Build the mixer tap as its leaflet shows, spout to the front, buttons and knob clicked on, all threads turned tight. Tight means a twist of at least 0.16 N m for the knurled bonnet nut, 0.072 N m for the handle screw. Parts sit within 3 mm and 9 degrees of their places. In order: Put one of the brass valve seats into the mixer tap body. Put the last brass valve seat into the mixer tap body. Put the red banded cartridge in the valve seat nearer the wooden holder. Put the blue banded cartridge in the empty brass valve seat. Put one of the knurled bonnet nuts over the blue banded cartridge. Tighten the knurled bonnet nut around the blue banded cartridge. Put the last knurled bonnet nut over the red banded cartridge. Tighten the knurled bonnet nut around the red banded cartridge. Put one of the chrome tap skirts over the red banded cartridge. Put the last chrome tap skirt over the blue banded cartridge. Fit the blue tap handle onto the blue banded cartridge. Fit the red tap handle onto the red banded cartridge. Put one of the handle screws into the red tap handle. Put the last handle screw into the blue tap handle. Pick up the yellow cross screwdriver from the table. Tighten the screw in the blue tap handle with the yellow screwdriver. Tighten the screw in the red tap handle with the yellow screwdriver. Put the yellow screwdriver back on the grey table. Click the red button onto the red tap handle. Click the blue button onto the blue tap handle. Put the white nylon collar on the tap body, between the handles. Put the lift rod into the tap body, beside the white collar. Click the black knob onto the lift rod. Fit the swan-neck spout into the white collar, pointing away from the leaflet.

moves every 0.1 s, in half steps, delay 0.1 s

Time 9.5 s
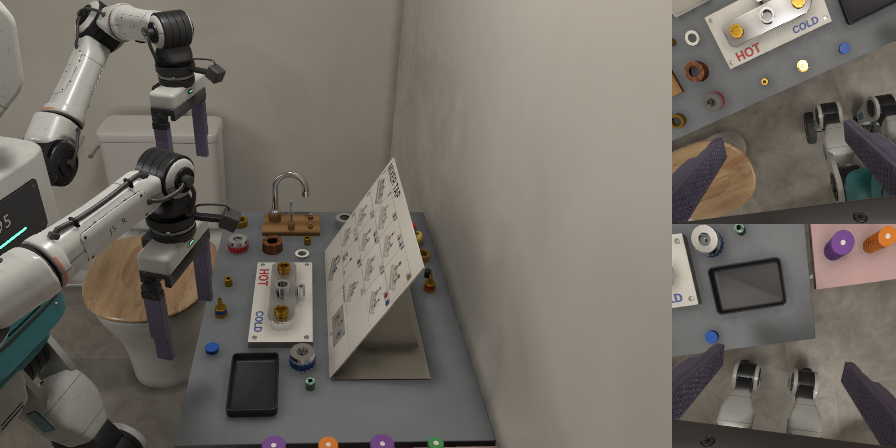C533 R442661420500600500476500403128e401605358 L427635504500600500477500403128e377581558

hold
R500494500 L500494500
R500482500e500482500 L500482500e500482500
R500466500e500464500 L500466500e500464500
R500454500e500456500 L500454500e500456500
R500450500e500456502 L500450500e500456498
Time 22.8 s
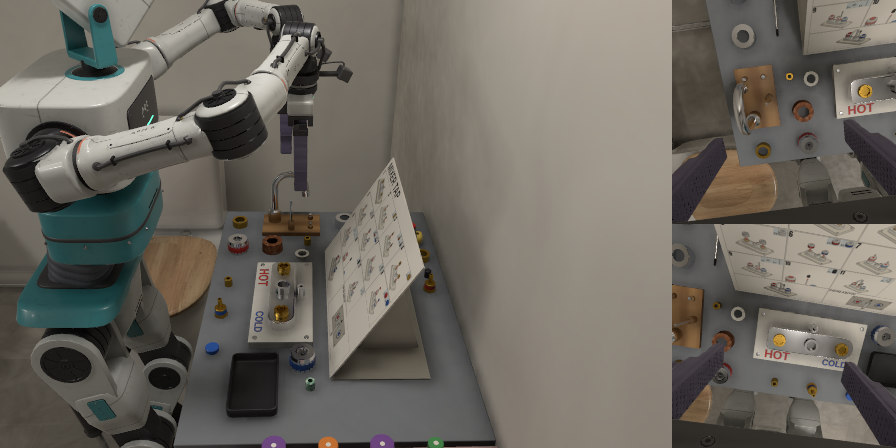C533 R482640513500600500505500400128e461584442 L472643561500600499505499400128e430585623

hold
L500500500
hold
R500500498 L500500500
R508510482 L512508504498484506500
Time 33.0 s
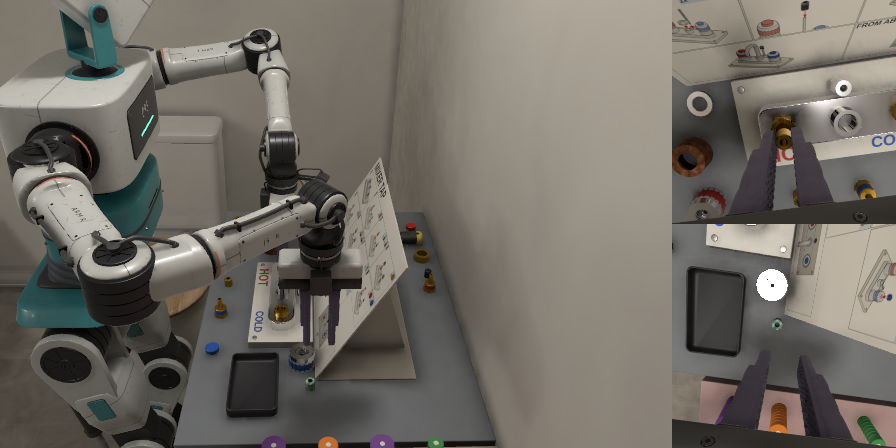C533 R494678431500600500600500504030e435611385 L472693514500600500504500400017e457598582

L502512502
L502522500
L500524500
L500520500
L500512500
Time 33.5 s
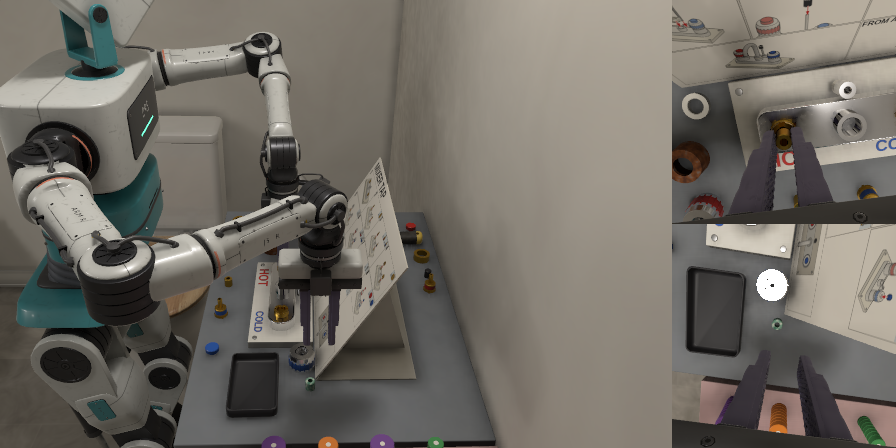C533 R494678431500600500600500504030e435611385 L472697514499600500504500400017e457600582

hold
hold
L500502500500500500512
hold
hold
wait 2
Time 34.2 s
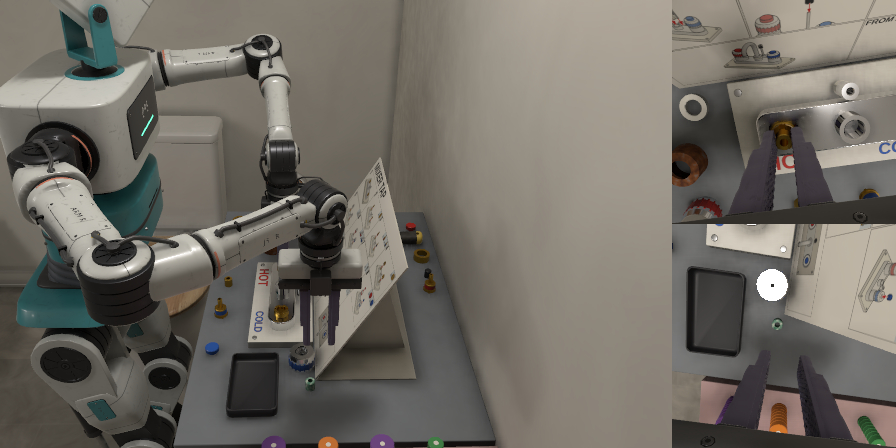C533 R493678431500600500600500504030e435611385 L472698514500600500504500400017e458601582

hold
L500488500
L500470500
L484464500500500500507
L458472498
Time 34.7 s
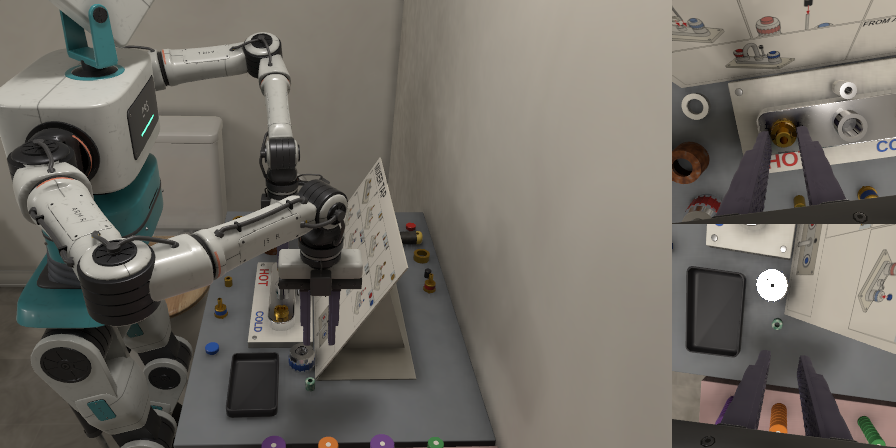C533 R494678431500600500600500504030e435611385 L472696514500600500504500400029e457600582

L432486494e496474500
L408498492
L398514490
L404530492
L426538494
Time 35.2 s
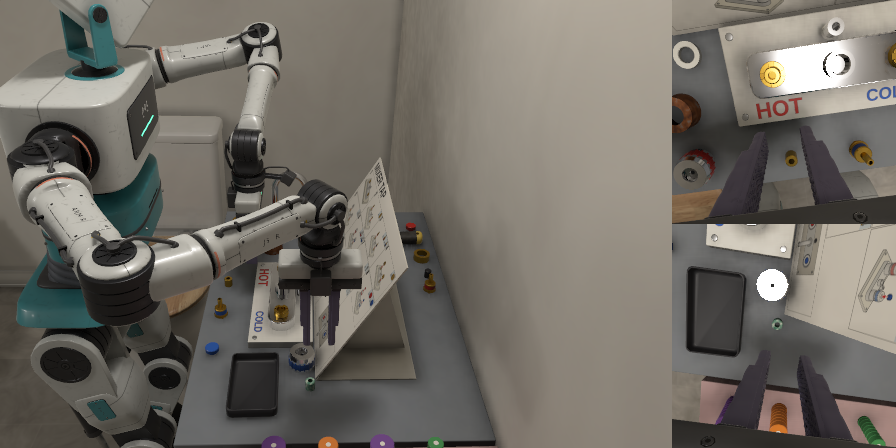C533 R493678431500600500600500504030e435611385 L453693513500600500504500400036e457595581

L456540496
L480530498
L494514500500500500500
hold
hold
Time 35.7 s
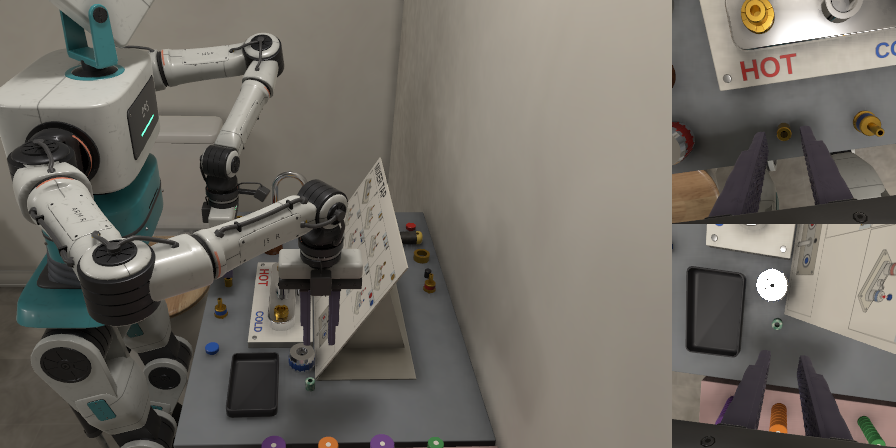C533 R494678431500600500600500504030e435611385 L442701512500600500504500400036e458600577

hold
L498516500
L494534500
L496538500
L498532500
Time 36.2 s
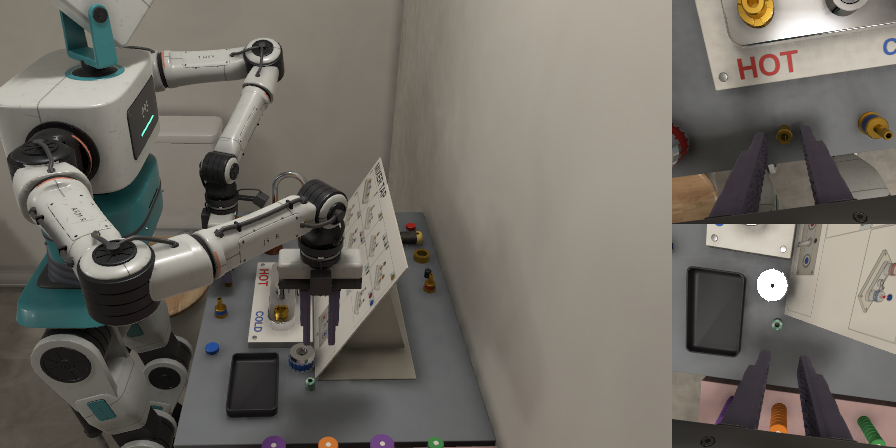C533 R494678431500600500600500504030e435611385 L441706512500600500504500400036e459602576

L500518500
hold
hold
L500498500500500500477
hold
L500500500
